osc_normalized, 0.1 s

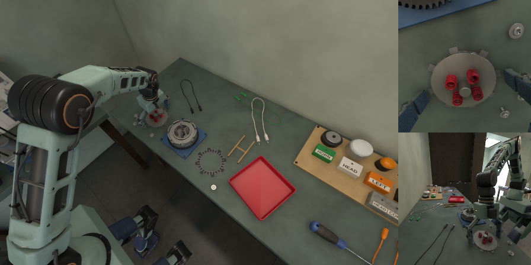R 534 305 4, -2 21 -98, -100 -2 1, 138. Base. Camera 316 -253 689, 35 41 -84, 66 -75 -9

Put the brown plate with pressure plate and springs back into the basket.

[0.000, 0.000, 0.000, 0.000, 0.000, 0.000, -0.78, 0.000, 0.000, 0.000]
